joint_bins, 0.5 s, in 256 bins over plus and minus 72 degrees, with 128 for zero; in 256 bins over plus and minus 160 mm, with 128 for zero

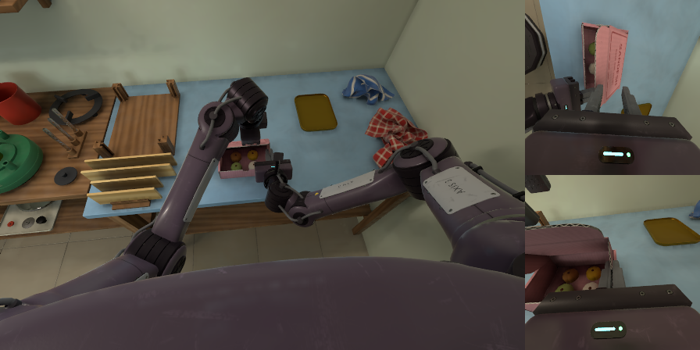R joints 57 23 -126 82 54 -60 77, 571 -81 72, 94 0 -35, 0 -100 -1, 1. L joints 26 -7 -28 87 -26 -96 -35, 564 -20 186, 35 -1 -94, 94 0 35, 34. Torso joints 824. Base. Camera 123 -9 718, 49 -5 -87, -11 -99 0

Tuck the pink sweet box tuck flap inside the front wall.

128 128 128 128 128 128 128 0 127 133 120 120 130 139 132 79 128 128 128 128
